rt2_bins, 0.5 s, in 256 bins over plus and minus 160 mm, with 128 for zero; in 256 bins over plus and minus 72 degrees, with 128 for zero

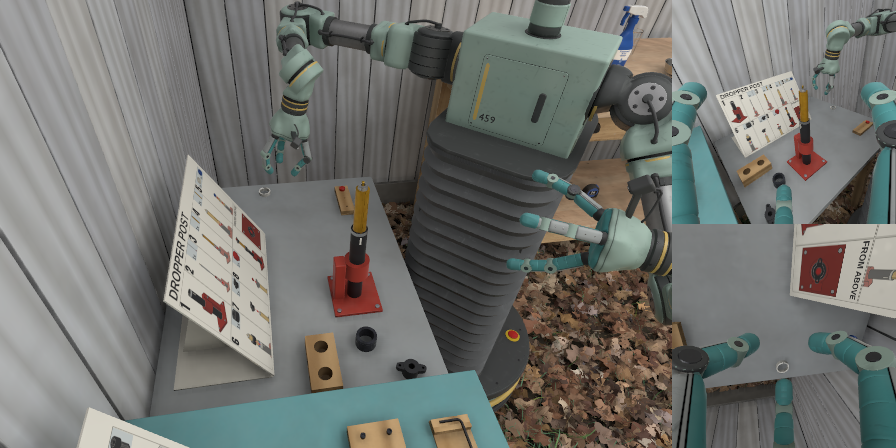R 331 -444 200, 17 -16 -97, 27 -94 20, 52, tips 0 -34 147, 30 17 147, -30 17 147. L 437 131 385, 13 -99 -7, -91 -15 39, 142, tips 0 82 147, 71 -41 147, -71 -41 147. Base. Camera 1009 160 799, -63 -41 -66, -56 83 3

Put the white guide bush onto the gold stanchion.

0 90 73 76 125 127 116 162 128 128 128 128 128 128 128 128 128 128 128 128 128 128 128 0 128 128 128 128 128 128 128 128 128 128 128 128
